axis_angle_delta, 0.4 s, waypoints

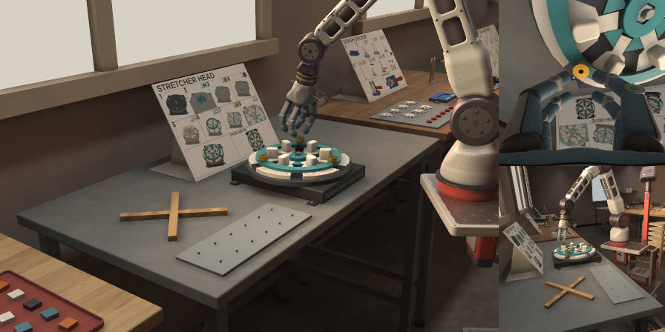R 752 -199 115, 18 -16 -97, 69 72 0, 32, tips 19 -24 147, 18 24 146, -18 24 146, -18 -24 146. Base. Camera 771 1427 584, 7 -94 -34, -100 -7 -2

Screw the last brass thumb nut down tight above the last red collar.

position: 0.4 0.8 -0.4; rotation: -0.01 -0.01 1.00 36.5; gripper: 3.2; thumb: 0.0 0.0 0.0; index: 0.0 0.0 0.0; middle: 0.0 0.0 0.0; ring: 0.0 0.0 0.0
base: 0.0 0.0 0.0
